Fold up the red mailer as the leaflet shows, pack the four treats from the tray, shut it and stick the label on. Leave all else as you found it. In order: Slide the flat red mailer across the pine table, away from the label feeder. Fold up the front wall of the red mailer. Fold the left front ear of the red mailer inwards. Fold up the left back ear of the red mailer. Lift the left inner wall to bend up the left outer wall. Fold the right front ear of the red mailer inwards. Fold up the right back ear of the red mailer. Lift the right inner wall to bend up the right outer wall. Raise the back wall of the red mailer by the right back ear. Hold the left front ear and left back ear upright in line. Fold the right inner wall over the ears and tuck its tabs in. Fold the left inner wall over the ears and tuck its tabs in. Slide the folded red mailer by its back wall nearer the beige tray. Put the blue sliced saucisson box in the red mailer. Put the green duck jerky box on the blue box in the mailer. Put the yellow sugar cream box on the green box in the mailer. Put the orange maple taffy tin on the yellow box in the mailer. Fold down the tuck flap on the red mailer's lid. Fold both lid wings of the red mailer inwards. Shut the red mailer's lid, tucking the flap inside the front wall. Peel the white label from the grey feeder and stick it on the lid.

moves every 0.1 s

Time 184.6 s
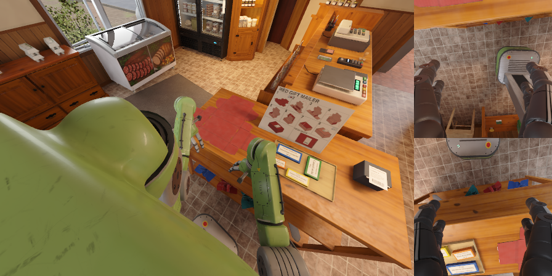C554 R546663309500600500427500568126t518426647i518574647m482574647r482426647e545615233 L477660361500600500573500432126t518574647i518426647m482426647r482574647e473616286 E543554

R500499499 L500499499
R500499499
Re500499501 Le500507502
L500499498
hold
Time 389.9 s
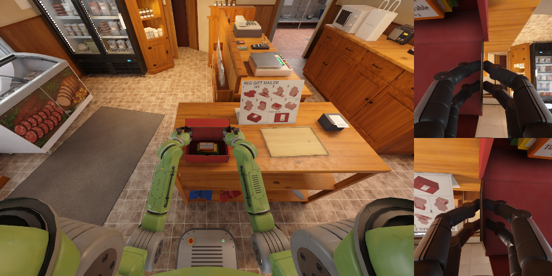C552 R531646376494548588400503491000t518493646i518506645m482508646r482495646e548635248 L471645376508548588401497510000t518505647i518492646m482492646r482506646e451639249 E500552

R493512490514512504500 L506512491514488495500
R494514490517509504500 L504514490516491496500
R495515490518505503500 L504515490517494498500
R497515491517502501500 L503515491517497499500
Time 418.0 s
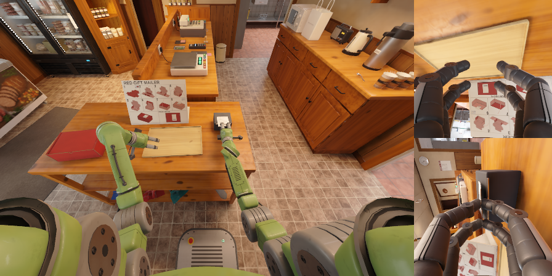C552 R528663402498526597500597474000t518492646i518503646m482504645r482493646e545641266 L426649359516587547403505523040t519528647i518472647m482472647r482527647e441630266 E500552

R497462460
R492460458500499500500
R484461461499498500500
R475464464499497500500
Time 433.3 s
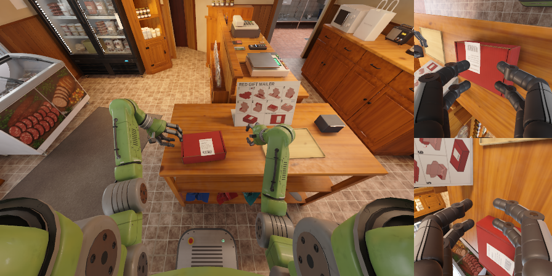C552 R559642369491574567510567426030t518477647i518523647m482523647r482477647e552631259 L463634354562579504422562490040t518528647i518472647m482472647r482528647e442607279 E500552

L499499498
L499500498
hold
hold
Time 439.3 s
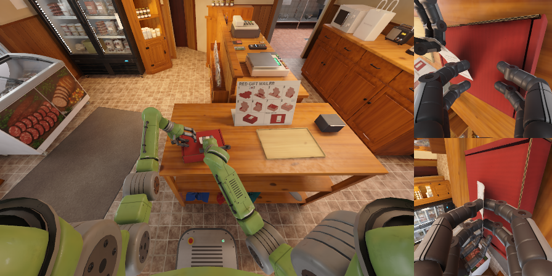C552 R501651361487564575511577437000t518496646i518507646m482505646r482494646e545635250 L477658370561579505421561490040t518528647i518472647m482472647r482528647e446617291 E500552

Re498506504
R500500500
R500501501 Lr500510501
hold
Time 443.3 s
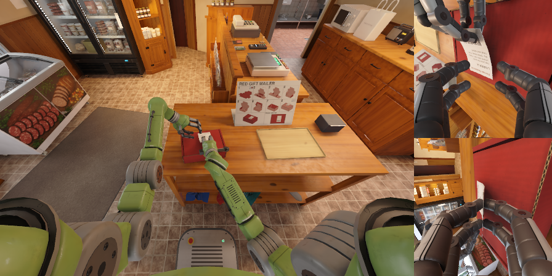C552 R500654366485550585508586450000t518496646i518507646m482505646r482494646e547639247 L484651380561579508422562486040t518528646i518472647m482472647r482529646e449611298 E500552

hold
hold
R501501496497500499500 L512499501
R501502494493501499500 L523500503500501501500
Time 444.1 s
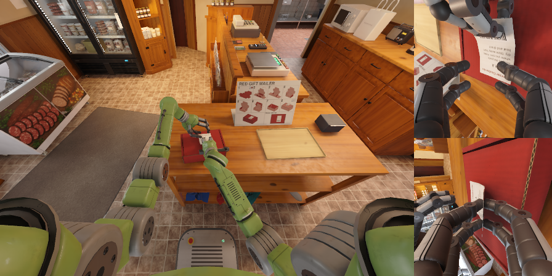C552 R500656364486559579510581441000t518496646i518507646m482505646r482494646e546637249 L495653382561579506422561487040t518528646i518472647m482472647r482529646e453611301 E500552

L504511499
Rt500511494i500485493m500486493 L501511498
L500510499
L500508499
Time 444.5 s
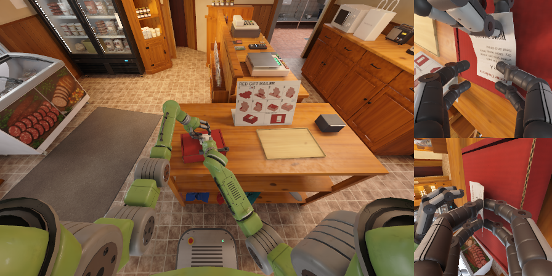C552 R500656363487560579510580441000t518496646i518507646m482505646r482494646e546637249 L497658382561579507422561487039t518527646i518472647m482472647r482528646e454612301 E500552

hold
Lt500503501
L501504498r500503501
Lt500505502
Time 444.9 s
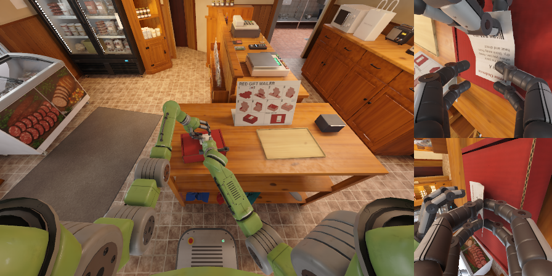C552 R500656364487560579510580441000t518495646i518507646m482505646r482494646e546637250 L497658383560579507422561487037t518525645i518472647m482472647r482526646e454613301 E500552

Lr500504502
Lt500506502
Lt500507502r500505502
R501498499
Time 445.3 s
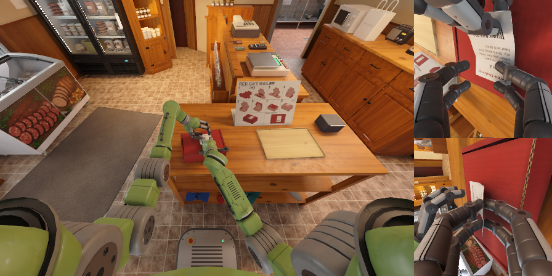C552 R500656364487560579510580441000t518495646i518507646m482506646r482494646e546637250 L497658383560579507422561487037t518525646i518472647m482472647r482526646e454613301 E500552

Lt500508502
Lr500505501
Lt500509502r500506501
hold
Rt500506497i500493497m500492497r500508497 Lt501510502r500506501
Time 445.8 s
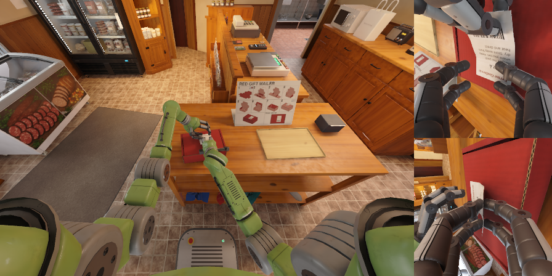C552 R500656364487560579510580441000t518495646i518507646m482506646r482494646e546637250 L497658383560579507422561487038t518526646i518472647m482472647r482527647e454612301 E500552

Rt501500500i500499500m500499500r500501500 Lr500506501
Rt500499500i500501500m500501500r500499500 Lr500507501
Rt500499500i500501500m500502500r500498500 Lt500510502
Rt500498499i500502499m500502499r500498499 Lt500510501
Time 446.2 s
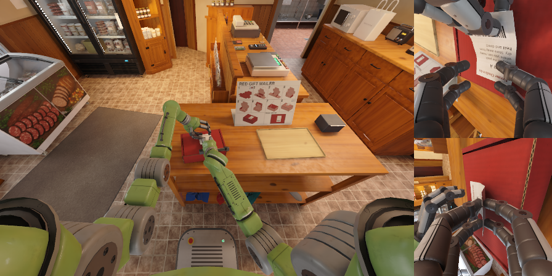C552 R500656364487560579510580441000t519493647i518509646m482508647r482493646e546637250 L497658383561579507422561487039t519527647i518472647m482472647r482527647e454612301 E500552

Rt500497499i500502499m500502499r500497499 Lt500510501
R500499499t500491500i500509500m500509499r500491500 Lt500510501
Rt500486501i500514501m500515499r500486501 Lt500510502
Rm500516498
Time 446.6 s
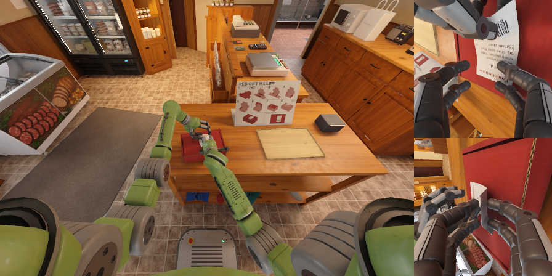C552 R500656364487560579510580441016t519484646i518516646m482516647r482485646e546637250 L497658383560579507422561487040t519528646i518472647m482472647r482528647e454612301 E500552

Rt500493500m500514498 Lt499509502
Rm500512499
Rm500511501
Rm500502502r500499500
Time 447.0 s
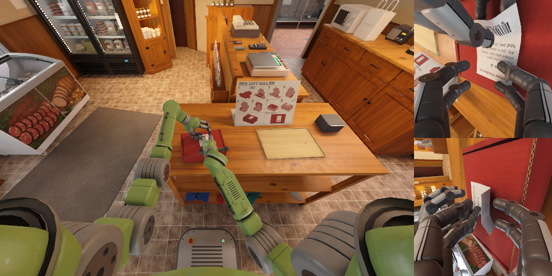C552 R500656364487560579510580441030t519478647i518523646m482527645r482478647e546637249 L497658383560579507422561487041t519529647i518472647m482472647r482528646e454612301 E500552

Rm500495502
Rm500493501
hold
Lr500507501
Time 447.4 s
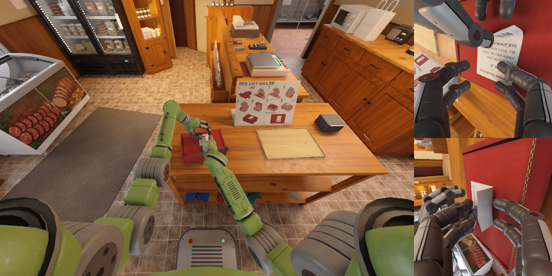C552 R500656364487560579510580441030t519478647i518523646m482524647r482477647e546637250 L497658383561579507422561487041t518529647i518472647m482472647r482528647e454612302 E500552

Lt500508501
R500500500
hold
hold
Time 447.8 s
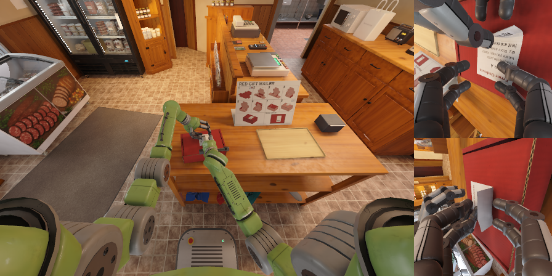C552 R500656364487560579510580441030t519478647i518523646m482523647r482477647e546637250 L497658383560579507422561487041t518529646i518472647m482472647r482528646e454612302 E500552

R500501500492500499500e494500511 Lt500507502e500501500
R500502499485500498500
R499501500481500497500
R500502500479500496500 Lt500506501r500507502
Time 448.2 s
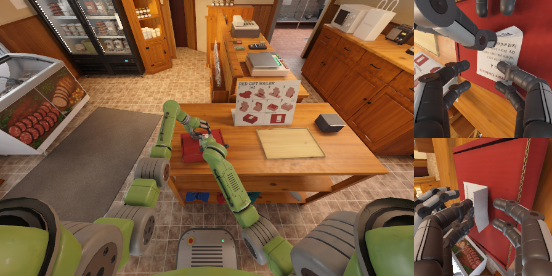C552 R500657363488573568512569428030t519477647i518523646m482523647r482477647e542635257 L497658383560579507422561487040t518528647i518472647m482472647r482528646e454612302 E500552

R500502500479499496500
R500503500479500496500
R500503500479500496500
R500502499480500496500 Lt500506501
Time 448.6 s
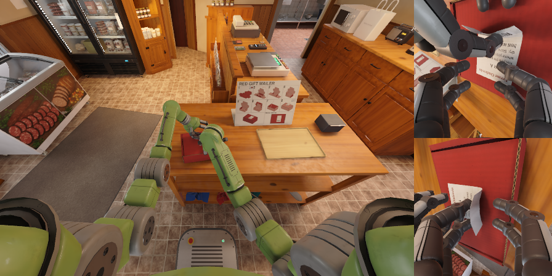C552 R500658363493590544515544412030t519477647i518523646m482523647r482476647e536628270 L497658383560579508422561487040t518528647i518472647m482472647r482527647e454612301 E500552

R501503498480500496500r500502499
R502504496480500497500
R502504493482500497500r500504499
R503505490485500497500r500506499 Lt500506501
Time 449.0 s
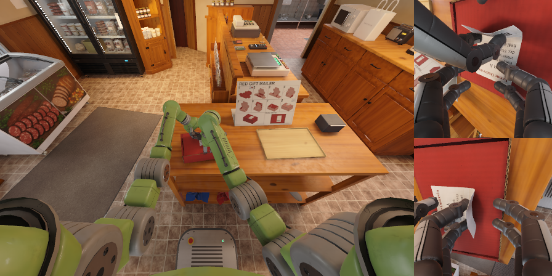C552 R500659362496598521516522404034t519474647i518523646m482523647r482472647e533618282 L497658383560579508422561487040t518528646i518472647m482472647r482527646e454612301 E500552

R503507488489500498500t500506498i500496499m500495499r500508498 Lr500509502
R503510487492500498500t500513497i500489497m500489497r500517496 Lt500506501
R503509489t500516495i500484494m500483494r500523493
R502509491i500487495r500521494
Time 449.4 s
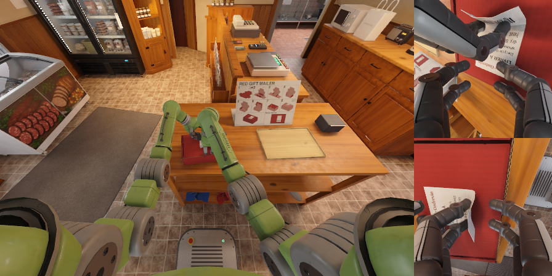C552 R501660358499600508517508402020t519478646i518514644m482513644r482475646e532616284 L497658382560579507422561487039t519527646i518472647m482472647r482526647e454612301 E500552

R502510494t499509498i500493498m500493498r500516496 Lr500510502
R501510496t499503500i500502502m500502502r500509499 Lr500511502
R501507497499500500500t500497501i500507503m500507503r500502500 Lr500511501
Rt500496502i500508503m500508503r500500501
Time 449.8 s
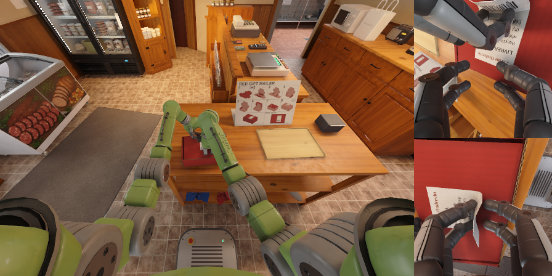C552 R501662357499600508517508402011t518484645i518510643m482510643r482480645e532616283 L497658383560579507422561487039t519527646i518472647m482472647r482527647e454612301 E500552

Rt500496501i500507502m500507502r500499501 Lt500506502
Rt500496501m500505501r500499501
R501504499t500496501i500505501m500505501r500499501 Lr500511501
R500502499498503499500i500505502m500506502r500499501
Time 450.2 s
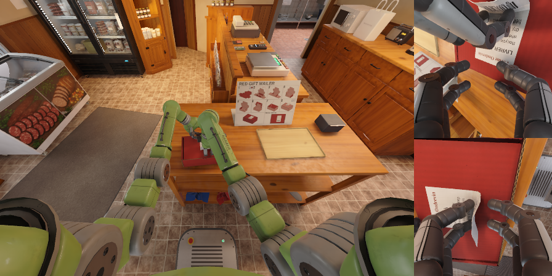C552 R501662357499600507517508402020t519480645i518515644m482515644r482478645e532616283 L497658383561579507422561487039t519527647i518472647m482472647r482528647e454612302 E500552

R499498499496506499500i500505502r500499501 Lt499506501
R499496498495506499500
R500494498495503499500t500499501i500504501m500505501
R501495496495500500500
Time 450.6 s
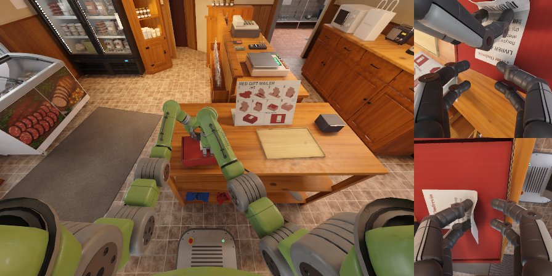C552 R501661356500600501510501401027t519477647i518520646m482520646r482476647e531613286 L497658383560579507422561487039t518527646i518472647m482472647r482528646e454612301 E500552

R501496495496500500500
R501499493
R501500491498500500500t500502499r500505499 Lr500511502
R501500490r500507499
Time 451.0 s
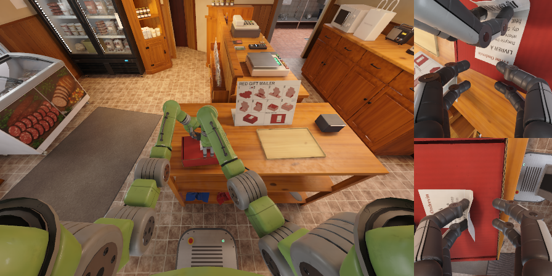C552 R501659354500600497510497401035t519472648i518522647m482523647r482470648e531611286 L497658382560579507422561487039t518527646i518472647m482472647r482528646e454612301 E500552

R501501490t500507498r500510498
R501503493r500510498
Rt500502499r500505499
Rt500499500r500499500 Lr500510502
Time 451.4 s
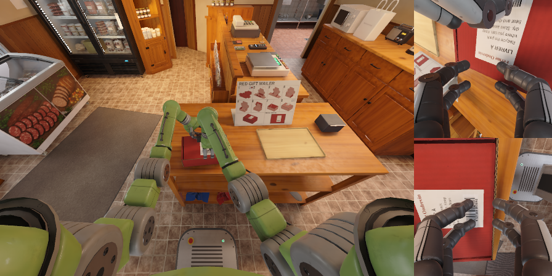C552 R501660351500600497510497401028t519478646i518522647m482523647r482479646e531612284 L497658383560579507422561487040t518528646i518472647m482472647r482528646e454612301 E500552

Lt501506501
Rt500496501i500503500m500503500r500495501 L500505499
R500500500501500500500t500495501i500506500m500505500r500494501 L499500498499504499500
R500499501502500500500i500505500 L496494497499507499500r500510502
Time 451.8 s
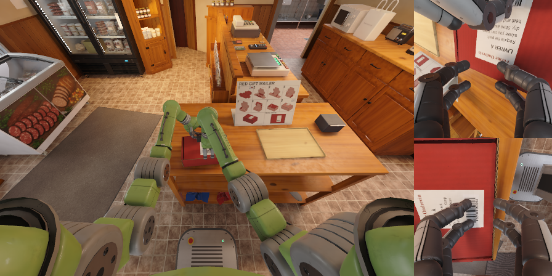C552 R501660351500600497510497401034t519475647i518525647m482525647r482475647e531612284 L497657383561579506422561488041t519529647i518472647m482472647r482529647e454611302 E500552

R499498504503500500500t500497500 L484488492t500504501
R499496509503500500500r500498500 L471484484500502500500t500500501r500506501
R498496516 L462488474t500496500r500496499
R497496524 L461496467t500495499r500492498
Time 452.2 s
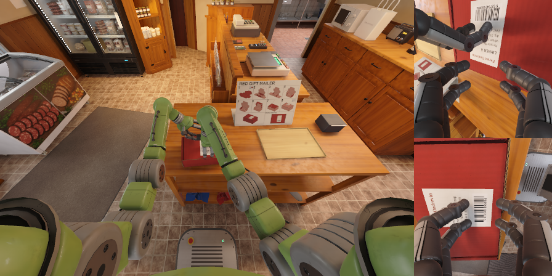C552 R501659355500600500510500401040t519472647i518528647m482528647r482472647e531611285 L487652376561579503421561492044t519532648i518472647m482472647r482536648e450611297 E500552

R497498530 L470505468r500492498
R497500532 L482512474r500495499
R498504525 L492515485
R499506516 L498515493
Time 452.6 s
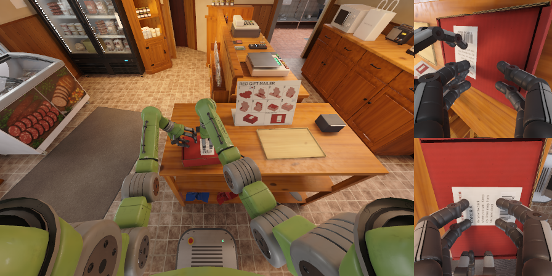C552 R500659367501600499510499401040t519472647i518528647m482528647r482472647e528607297 L478656367561579503421561492040t519528647i518472647m482472647r482529647e447616288 E500552

R500507507 L501509497
R501507502
R501506498 L502503497500500500500
R501507496 Lr500503501
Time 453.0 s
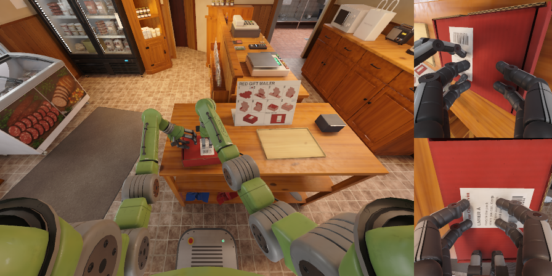C552 R499661370500600501510501401040t519472647i518528647m482528647r482473646e528607298 L478658367561579503421561492038t519527646i518472647m482472647r482526646e447617288 E500552

R502507492 Lt500502501r500504501
R502507487r500498501
R503507483 Lt500503501r500505501
R503507481t500501500r500503500
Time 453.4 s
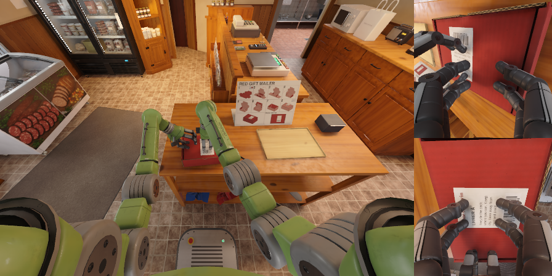C552 R499661367499600502510502401041t519471647i518528647m482528647r482466647e529609295 L478658367561579503421561492038t519526646i518472647m482472647r482526646e447617288 E500552

R504507481r500506500 Lt499504501r500506502
R503507483r500508500
R502507488r500508500 Lr500507502
R502506492r500509500 Lt500504501
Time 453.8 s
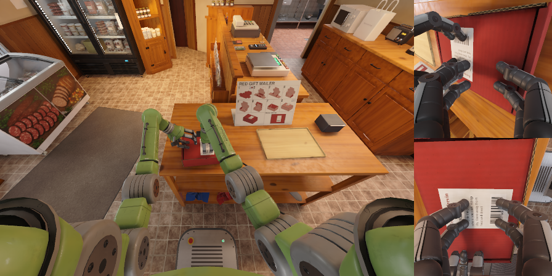C552 R500661362499600502510502401040t519472647i518527647m482528647r482468647e530612291 L478658367561579504421561492039t518527647i518472647m482472647r482526646e447617288 E500552

R502503495r500509500
R501498495r500511500 Lr500507501
R501491496r500508500 Lt500504500
R501485497r500502500 Lt500505500r500508501
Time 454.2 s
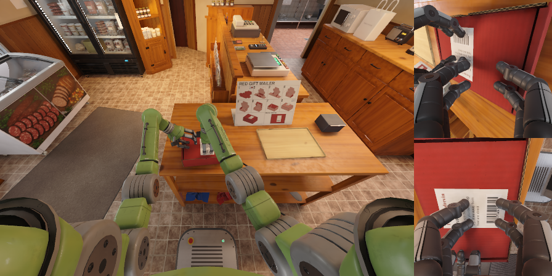C552 R500660360500600501510501401040t519472647i518528647m482528647r482477647e530611290 L478658367561579504421561492039t518527647i518472647m482472647r482526646e447617288 E500552

R500488498r500496500
Rr500495500 Lr500508502
Lr500508502
Lt501504501r500508502
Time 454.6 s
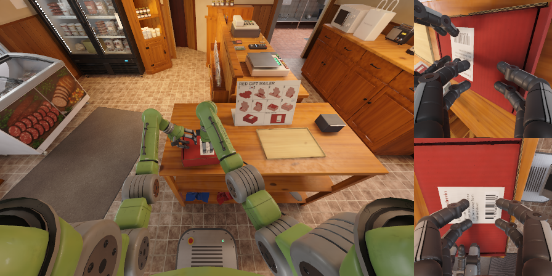C552 R500657360500600500510500401040t519472647i518528647m482528647r482473647e530609290 L478658367561579504421561492040t518528646i518472647m482472647r482527646e446617288 E500552

R504497499501500500500 L500503498
R519485498504500500500 L500497498r500509502
R535472497508500501500 L499489497
R547468496511500501500e523510480 L492472491t500502501e497492498
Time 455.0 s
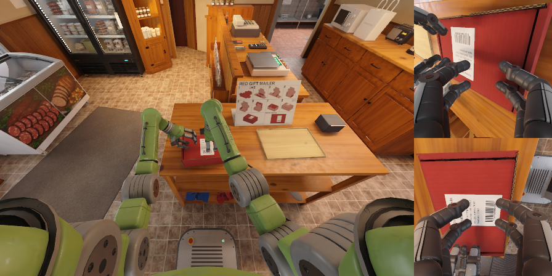C552 R505653359500600504510504401040t519472647i518528647m482528647r482472647e534609286 L478657366561579503421561492043t519531647i518472647m482472647r482530648e447616287 E500552

R553473495511500501500 L482457484t500497500r500500499e493485493
R556481496512500501500 L471456477r500495499e490483490
R557486498512500501500 L463462473r500494499
R558491499512500501500e521522482 L458469471r500495499
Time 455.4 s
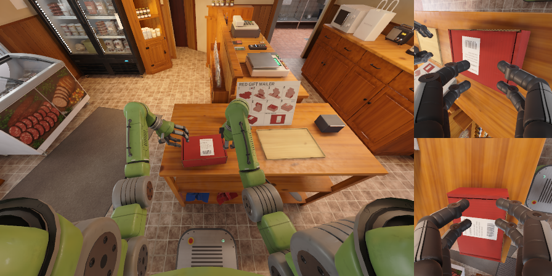C552 R529644359498597523510523403040t519472647i518528647m482528647r482472647e543616276 L467641358561579504422561492041t519529647i518472647m482472647r482531647e443611282 E500552

R557490500513500501500 L459472474
R557491500513500501500 L474483483
R554491499512500500500 L490493493
R535494499507500500500
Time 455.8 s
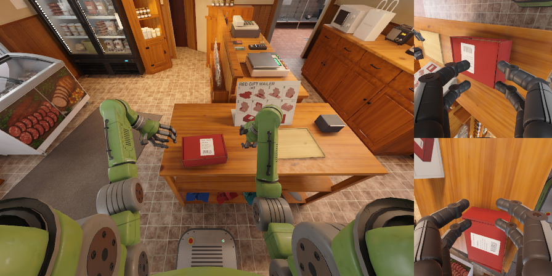C552 R552639360496592540510540409040t519472647i518528647m482528647r482472647e551623270 L456634351562579504422562492040t519529647i518472647m482472647r482528647e440605278 E500552

R514498499
hold
hold
hold
